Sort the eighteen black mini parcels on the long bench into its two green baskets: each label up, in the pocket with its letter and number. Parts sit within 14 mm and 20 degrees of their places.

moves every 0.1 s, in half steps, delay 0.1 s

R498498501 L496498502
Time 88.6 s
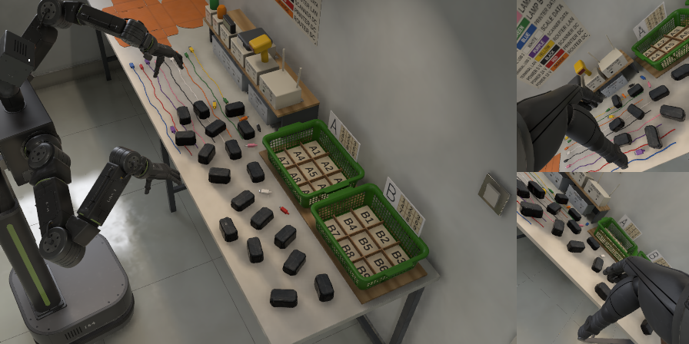C547 R430833546500600500584500554081t513490603i518589604m503590605r489590602l476588586e372821477 L427803653500600500416500446081t513510603i518411604m503410605r489410602l476412586e336758669

R496494502 L496494502
R496484502e500484500 L496484500e502486499
R496466500e500468500 L496468500e502468499
R496450500e500452500 L496450500e502454499
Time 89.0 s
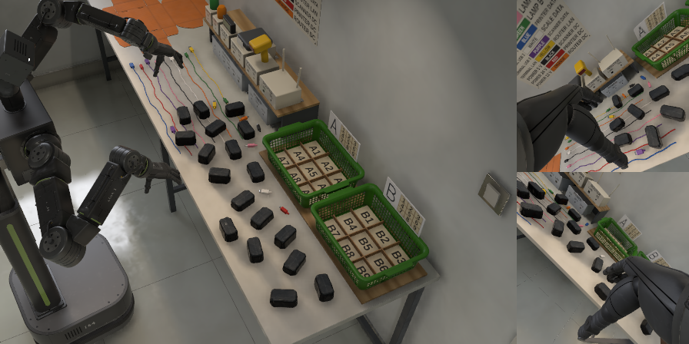C547 R430831546500600500584500554081t513490603i518589604m503590605r489590602l476588586e372818477 L427801653500600500416500446081t513510603i518411604m503410605r489410602l476412586e336756669

R496438500e505448502 L496438502e503450496
R498440501e505448502 L498440501e503450496
R498442501e505448502 L498442501e503450496
R498448501e500448500 L497448499e502450499
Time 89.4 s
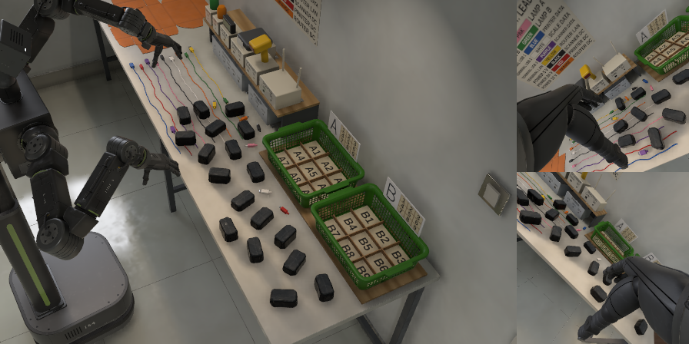C547 R430820546500600500584500554081t513490603i518589604m503590605r489590602l476588586e373809477 L427791653500600500416500446081t513510603i518411604m503410605r489410602l476412586e336747669

R497446499e500448500 L496446500e502450499
R496448500e500450500 L496448500e503450501
R496444500e500446500 L496446502e502450499
R496448502e500448500 L496448502e502450499
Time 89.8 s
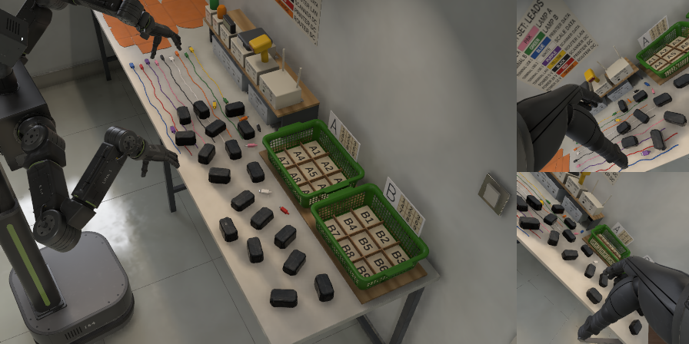C547 R430811546500600500584500554081t513490603i518589604m503590605r489590602l476588586e372800477 L427781652500600500416500446081t513510603i518411604m503410605r489410602l476412586e336738669

R498450501e500450500 L496452502e502450499
R498460501e495452498 L496460500e503452501
Re495466498 L497476499e503466501
R496490500
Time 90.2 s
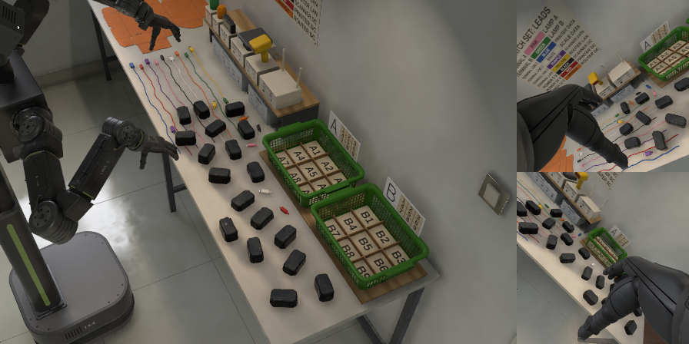C547 R430804546500600500584500554081t513490603i518589604m503590605r489590602l476588586e372792477 L427774652500600500416500446081t513510603i518411604m503410605r489410602l476412586e336729669

hold
L496498502
hold
R496496502
hold
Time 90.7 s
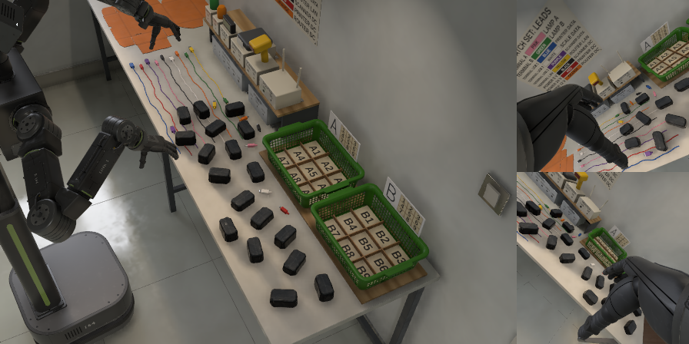C547 R430804546500600500584500554081t513490603i518589604m503590605r489590602l476588586e372791477 L427774653500600500416500446081t513510603i518411604m503410605r489410602l476412586e336729669

B502499498
B506495493
B513490487
B519485481
B525480475
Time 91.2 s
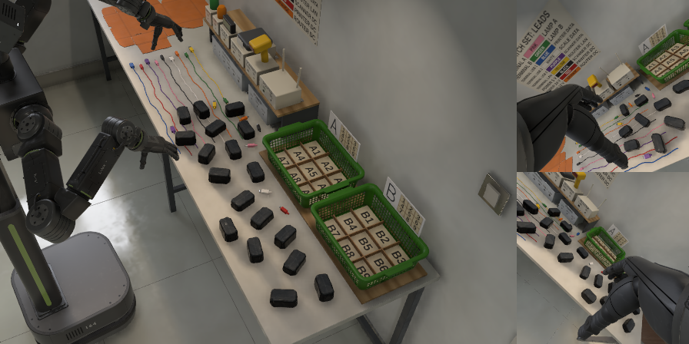C547 R433803543500600500585500552081t513490603i518589604m503590605r489590602l476588586e374791474 L432774649500600500414500448081t513510603i518411604m503410605r489410602l476412586e345729668

B530476469
B535472464
B540468459
B544464454
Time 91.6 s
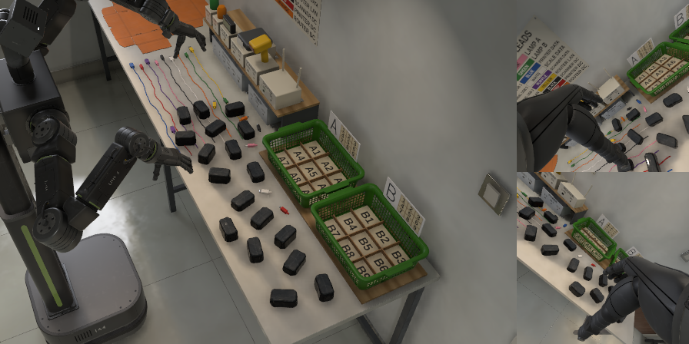C547 R446804529500600500590500544081t513490603i518589604m503590605r489590602l476588586e381791465 L455774635500600500410500457081t513510603i518411604m503410605r489410602l476412586e372729661

B548461450
B550458447
B553455445
B555454443
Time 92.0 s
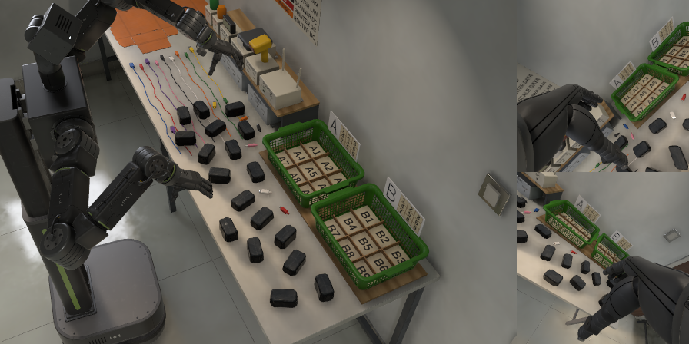C547 R462804504500600500595500530081t513490603i518589604m503590605r489590602l476588586e388791451 L487774608500600500404500470081t513510603i518411604m503410605r489410602l476412586e409729645

B556453441
B556452440
B557452440
B556453441
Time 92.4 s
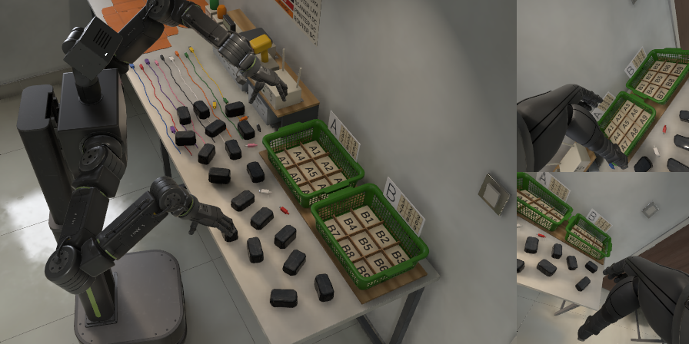C547 R476804473500600500599500513081t513490603i518589604m503590605r489590602l476588586e394791433 L519774571500600500401500487081t513510603i518411604m503410605r489410602l476412586e449729621

B555454442
B553456445
B551458447
B547461450
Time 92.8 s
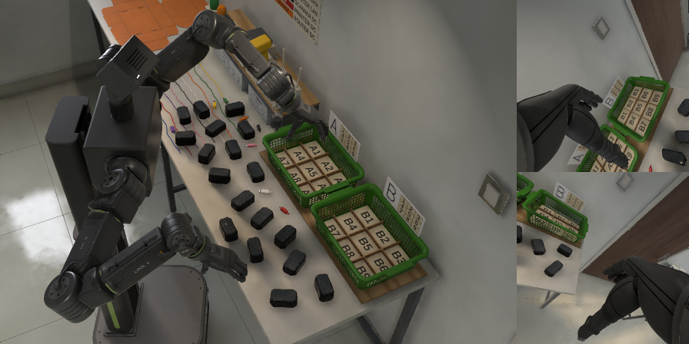C547 R485804441500600500600500496081t513490603i518589604m503590605r489590602l476588586e397791416 L543774530500600500400500504081t513510603i518411604m503410605r489410602l476412586e482729592

B544464454
B540467459
B535471464
B530476469
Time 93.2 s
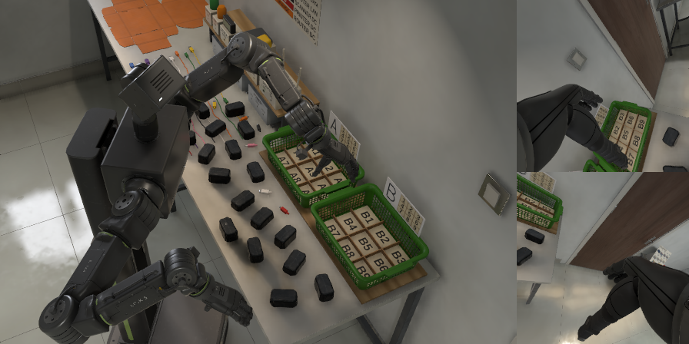C547 R488804415500600500599500483081t513490603i518589604m503590605r489590602l476588586e398791403 L557774496500600500401500517081t513510603i518411604m503410605r489410602l476412586e503729567

B524481475
B519485481
B513490487
B507495493
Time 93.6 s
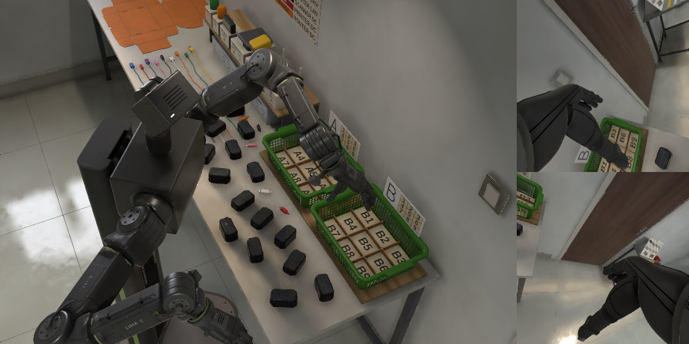C547 R488804402500600500597500476081t513490603i518589604m503590605r489590602l476588586e397791396 L563774477500600500403500524081t513510603i518411604m503410605r489410602l476412586e512729555

hold
hold
hold
hold
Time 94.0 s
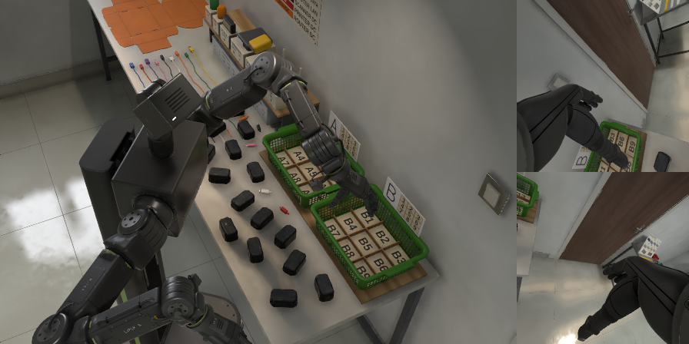C547 R487804401500600500597500476081t513490603i518589604m503590605r489590602l476588586e397791396 L563774476500600500403500524081t513510603i518411604m503410605r489410602l476412586e513729553

hold
hold
Rt500497499i500504498m500502499
Rt500490495i500512494m500508496r500505498l500502499
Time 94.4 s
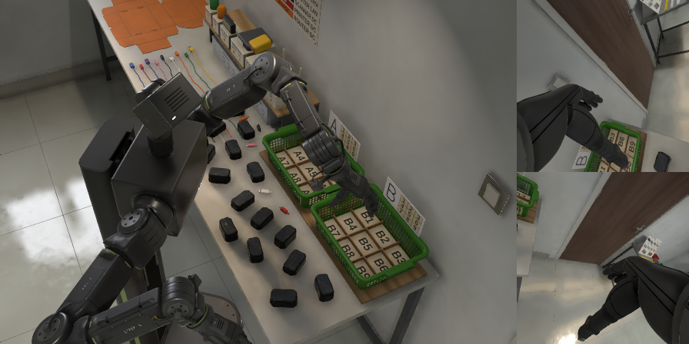C547 R488804400500600500597500476081t513490603i518589604m503590605r489590602l476588586e397791396 L563774475500600500403500524081t513510603i518411604m503410605r489410602l476412586e513729553

Rt498484490i500516490m500514491r500511494l499508495
Rt500483488i500519487m500514490r500518488l499511491
Rt500488490i500514489m500513490r500513490l498515486
Ri500505494m500509493
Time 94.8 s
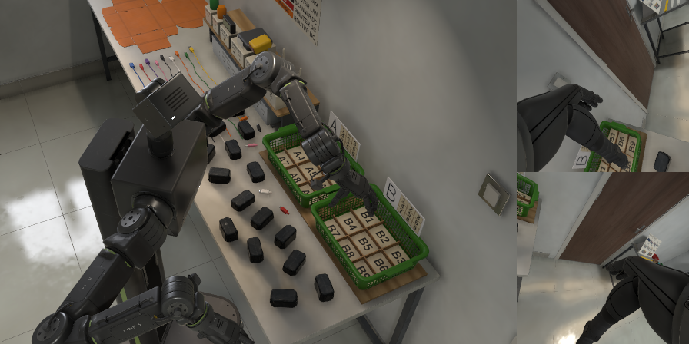C547 R488804400500600500597500476081t512473593i518604596m503604596r489603594l476595581e397791396 L563774476500600500403500524081t513510603i518411604m503410605r489410602l476412586e513729553

Ri500504495r500505495
Ri500503496r500504497l499503496
Ri500503496
R498498505502500499500t500503503i500493505m500496503r500497503l501497504 L498500505t500497501i500503501m500503500r500503500l500502501
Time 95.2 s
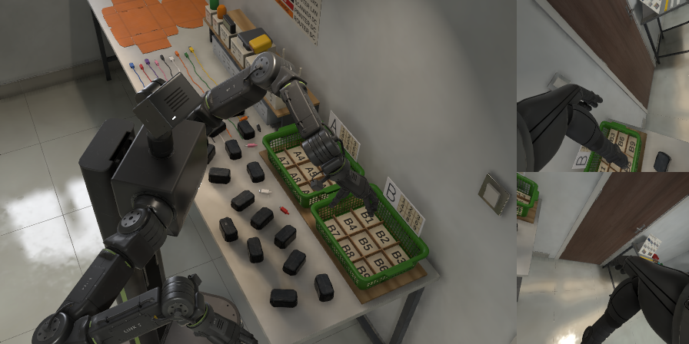C547 R488804400500600500597500476081t512469589i518610591m503611591r489610588l474605571e397791396 L563774475500600500403500524081t513510603i518411604m503410605r489410602l476412586e513729553

R498500510505496493500t500509507i500487510m500491508r500490508l502492508 L499506507496502500500t500492501i500509501m500509500r500509500l500506503
R498502519512494487500t500511509i500488509m500488509r500488509l502489510e488530511 L501512511489504501500t500497501i500504501m500501500r500506500l500504502
R496504531519488477500t500510507i500487508m500488509r500488508l501489509 L504522516480508501500t500491502i500504501m500503500r500506500l500505503
R498508544529484469500i500492504m500488507r500489507l500496504 L504532521474510502500t500496500i500503500m500504500l500499500
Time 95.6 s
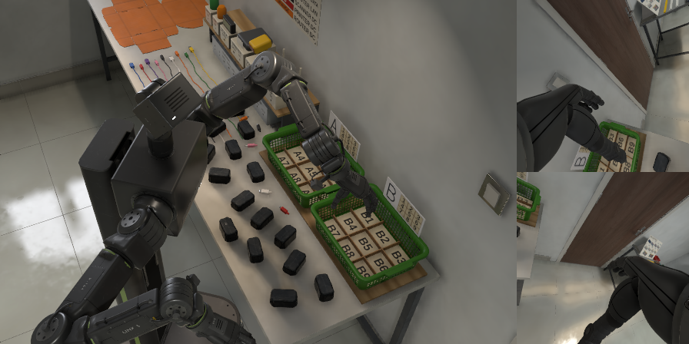C547 R488804402505600505597496478081t512477597i517598599m503601599r489601596l476595580e395795397 L563776476500600497403500526077t513505605i518417606m503415605r490417602l476417588e514730557

R499514559540478459500t500504502i500494503m500494503r500495503l500496504e449552549 L505544527466514504500m500505500r500504500l501500500
R500518570546476454500t500505502m500495502r500496502e442560559 L505554531460516505500m500505500r500502500l500502501
R503522577552474449500t500506503r500498501e450570566 L506562538453520504500t500499500i500499500m500501500
R506526582553472446500t500501500i500498501m500497501 L507570539448520504500t500491501i500504500m500504500
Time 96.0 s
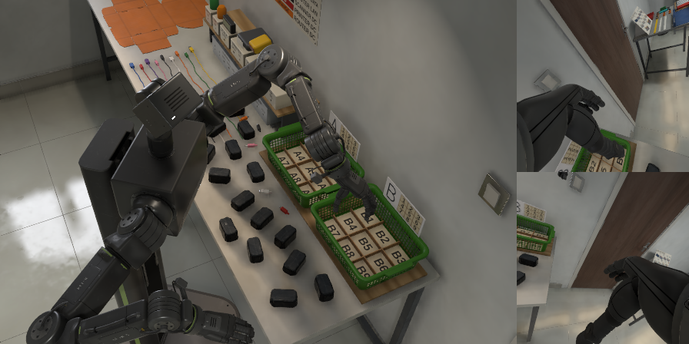C547 R488807413526592529597477488081t512484600i517591603m503592604r489593601l476590584e386806407 L564784480497597476406505533067t513501605i518421606m503420605r490421602l477418589e519735572

R514534589553468446500t500504501i500495502m500496501 L506572542446520505500t500498500i500501500m500501500
R520542596552466449500t500502501i500501500m500501500 L504576543445520506500t500492500i500504500m500502500
R531552605551462451500t500506502i500499500m501500500 L500576545445520506500t500504499i500498500m500499500
R541560616548458458500t501499500i500502499m500502500 L497576547445518506500
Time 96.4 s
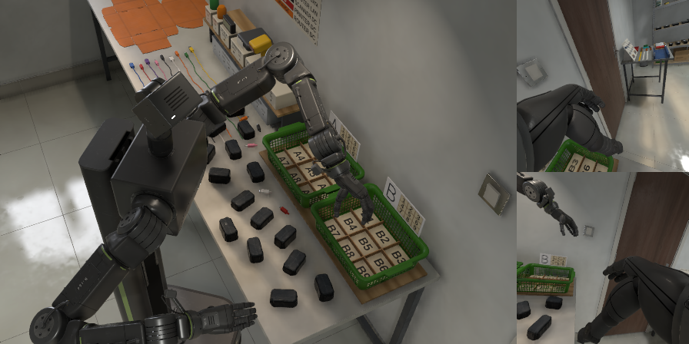C547 R492813430542566562587451494081t512488602i517589604m503590605r489592601l476590585e386823418 L565796485490584447410516542059t513494605i518423606m503422605r490421602l476420590e524750590

R556568624538456465500t501502500i500499500m500499500 L492574551446516505500
R566576626522454477500t500498500i500502500m500501500 L489570553448512504500t500503500
R577582620503454492500 L483562556454506503500
R585586614483454506500m500501500 L476554559459502503500
